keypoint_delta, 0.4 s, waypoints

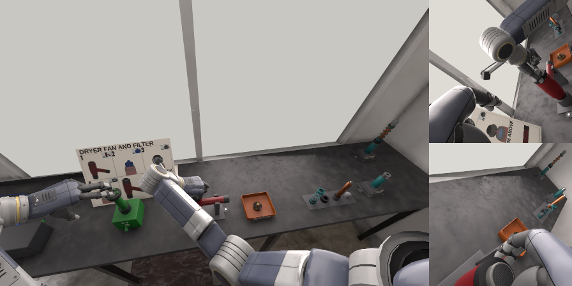R -83 622 345, 0 100 0, 88 0 48, 52, tips 13 14 124, 24 81 125, 7 81 125, -10 43 56, -22 42 50. L -360 475 232, 17 93 33, -78 33 -53, 96, tips 15 12 123, 24 -105 125, 6 -106 125, -10 -41 66, -21 -39 60. Base. Camera 812, 0 69 72, 100 0 0

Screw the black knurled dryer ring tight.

R500500500497500496503500504t501497500i500503500m500503500r500499500l501500501 L501500499500500501500500500t500500500i500499500m500500500l500500500 B500500500
